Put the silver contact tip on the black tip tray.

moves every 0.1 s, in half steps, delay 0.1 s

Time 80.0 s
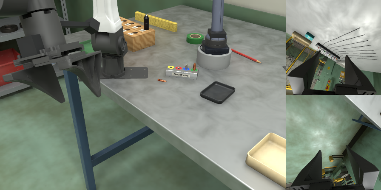C533 R469565353523589461594469484075 L636567357465579450592518464075

hold
R506498506500496500500
R514498514499492501500
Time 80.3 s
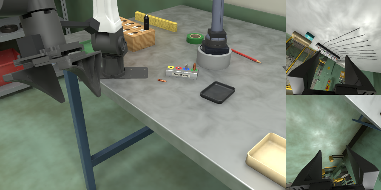C533 R470565353523589461594469485075 L636567357465579450592518464075

R525496529499484504500
R537492545497478506500
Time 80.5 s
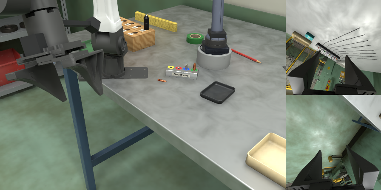C533 R472565356524589462595470489075 L636567357465579450592518464075

R544490557497470508500
R550490566497466508500
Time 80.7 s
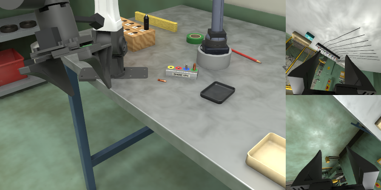C533 R476563361525590463596473499075 L636567357465579450592518464075

R552492569497464508500
R554496570496462510500
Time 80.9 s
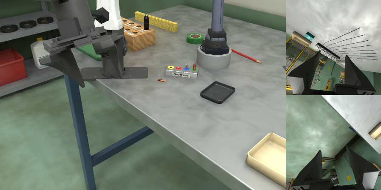C533 R482562367527590465596475511075 L636567357465579450592518464075

R558500572497462511500
R559502573497462511500
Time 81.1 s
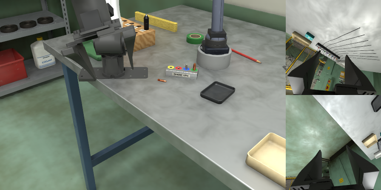C533 R488562375529590468595479524075 L636567357465579450592518464075

R558502572497462511500
R557504570497462511500
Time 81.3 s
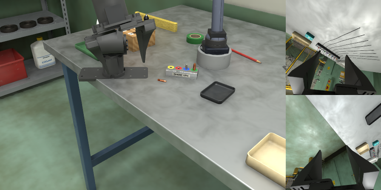C533 R494562381529591470591482536075 L636567357465579450592518464075

R559508570497462511500
R557510570496462510491
